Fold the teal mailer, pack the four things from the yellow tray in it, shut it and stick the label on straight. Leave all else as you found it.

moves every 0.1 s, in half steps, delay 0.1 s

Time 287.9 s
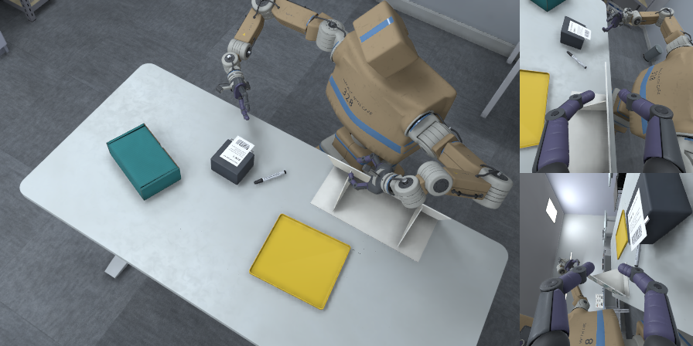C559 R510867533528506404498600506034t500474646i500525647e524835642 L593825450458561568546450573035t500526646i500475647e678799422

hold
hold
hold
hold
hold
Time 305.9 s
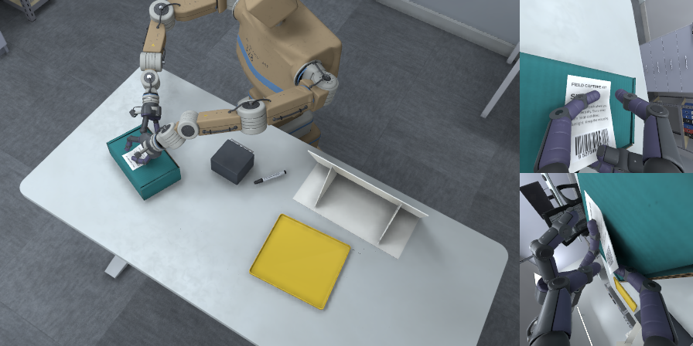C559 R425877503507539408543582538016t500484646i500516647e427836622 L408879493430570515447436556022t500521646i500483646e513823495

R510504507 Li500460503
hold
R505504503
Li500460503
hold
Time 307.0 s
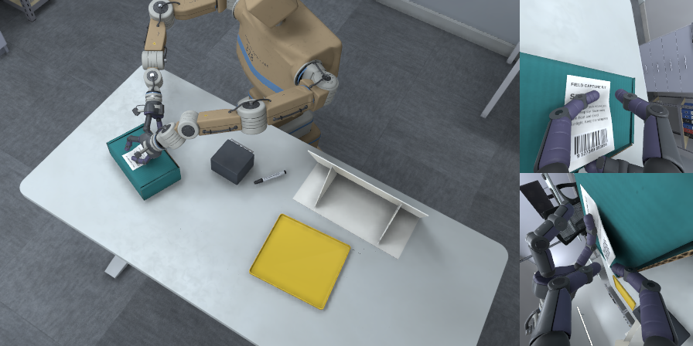C559 R428877505507539408543582538015t500484646i500516647e426836624 L408879493430570515447436556023t500521646i500482646e513823495

R520502514 Li500458502
R524494518i500501500
R530486526i500495499 Li500458502
R528476543i500494499
R520466561 L506522501
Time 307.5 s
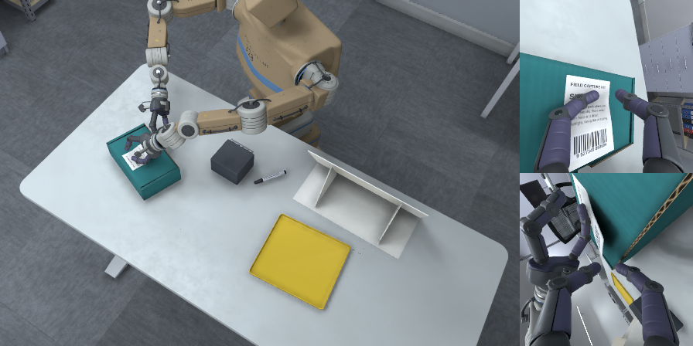C559 R434876510507539408543582538019t500484646i500519647e423834631 L408878493430570515447436556023t500521646i500481646e513823495

R511460570 L506504501i500457502
R502456570 L507486503
R498462559 L518480509i500460501
R500468547 L531488515i500469499
R504482524 L537504520i500479499
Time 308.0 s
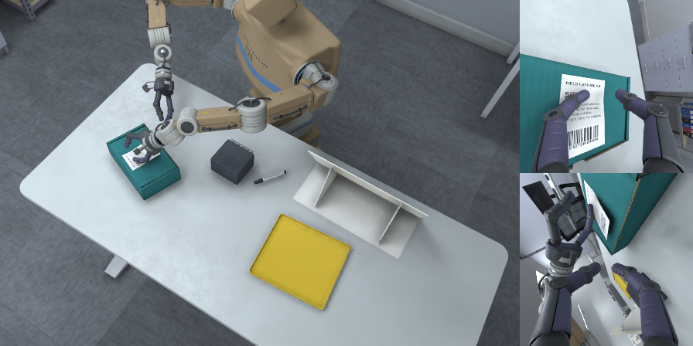C559 R435867527507539408543582538015t500484646i500516647e421828647 L409874494430570515447436555044t500521646i500461649e516819492

L536518522i500487500
L526534515i500493500
L514544509i500495501
L506540510i500495501
L504532511i500492502
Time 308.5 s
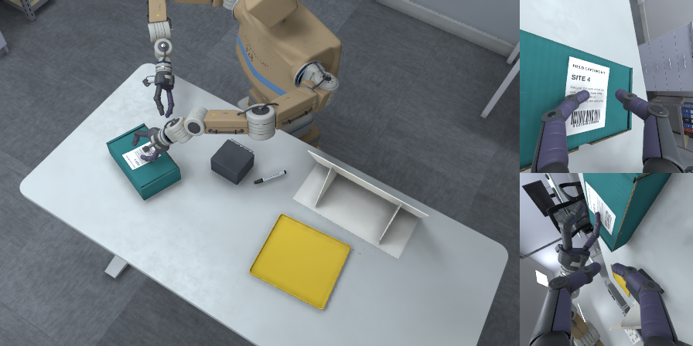C559 R435865529507539408543582538015t500484646i500516647e421828648 L415877496430570514447436556033t500521646i500471647e520819488

Li500489503
R499498502 L501520512i500488504
L499504511
L504488511i500486504
L515482519
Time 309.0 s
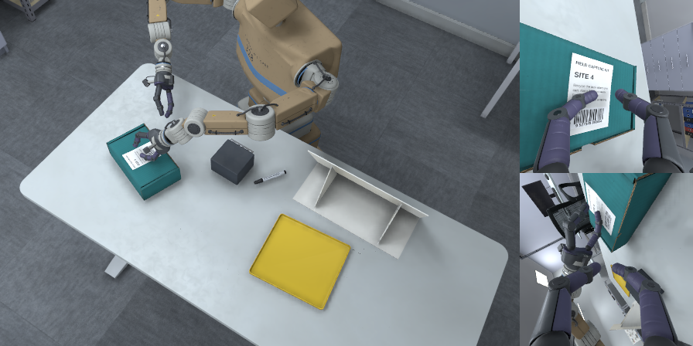C559 R435865529507539408543582538015t500484646i500516647e421828648 L415878497431571515447436556029t500521646i500476648e519819488

L533482525
L540494528i500497501
L536508526i500506499
L523524518i500512497
L510532507i500511497
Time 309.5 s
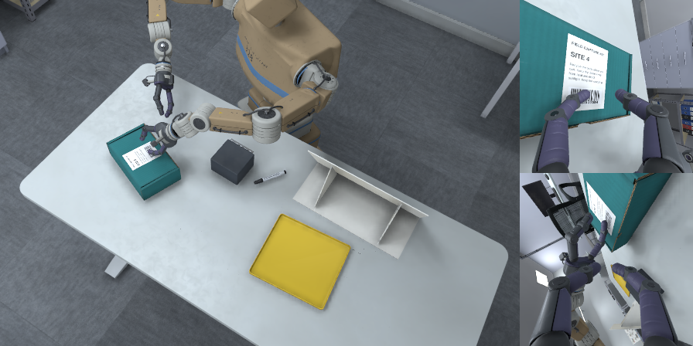C559 R435865529507539408543582538015t500484646i500516647e421828648 L422877503431570515447436555033t500521646i500472649e525818482

L504524502i500507498
L502514501
Li500496501
L501504503i500494501
L501482503i500492502
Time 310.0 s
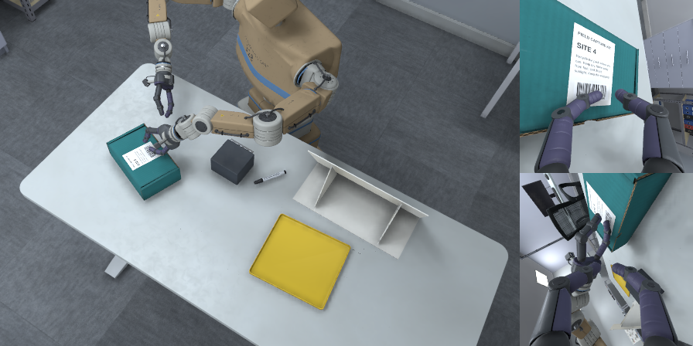C559 R435865529507539408543582538015t500484646i500516647e421828648 L423880503431571515447436555018t500521646i500486645e525819482

L504454500i500491502
L519428487
L539418474i500499500
L552420465i500501500
L557428461
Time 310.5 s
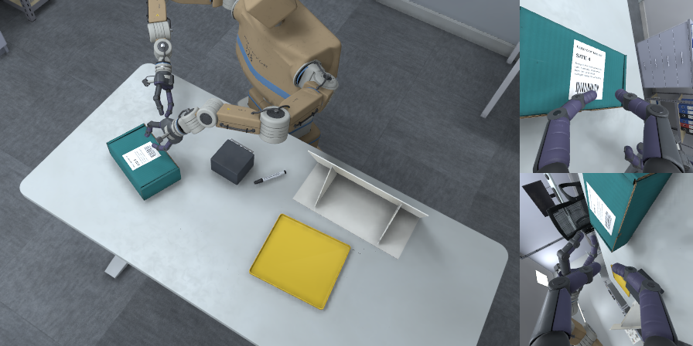C559 R435865529507539408543582538015t500484646i500516647e421828648 L429863498431570515447436555026t500521646i500478647e533810479

L548444465
L536456475
L521474488
L508490497
hold
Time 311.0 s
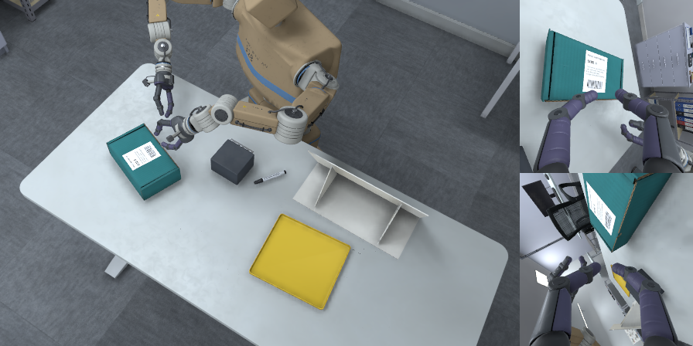C559 R435865529507539408543582538015t500484646i500516647e421828648 L437854493431570516447436555025t500521646i500479647e541805476

hold
hold
hold
hold
L501498503
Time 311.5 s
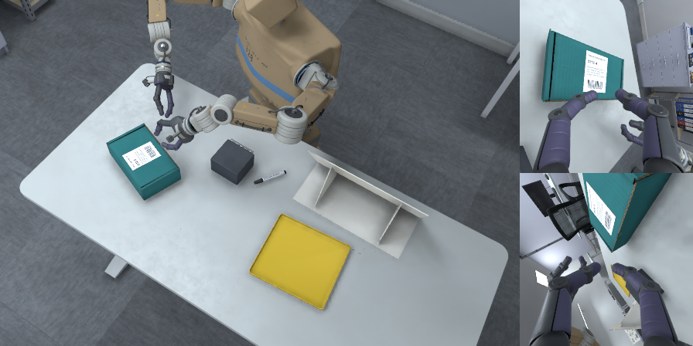C559 R435865529507539408543582538015t500484646i500516647e421828648 L437854492431571516447436555025t500521646i500479647e541805476

hold
hold
hold
hold
hold
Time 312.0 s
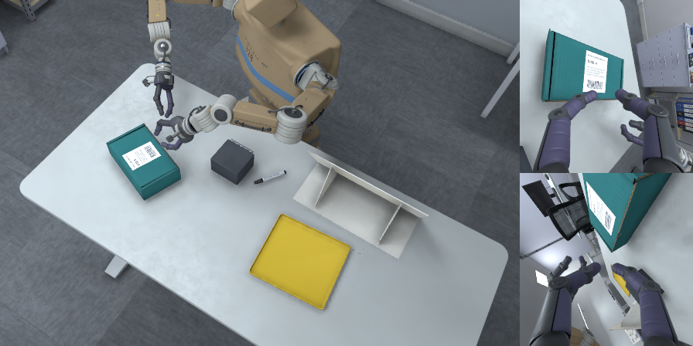C559 R435865529507539408543582538015t500484646i500516647e421828648 L437854493431571516447436555025t500521646i500479647e541805476

done
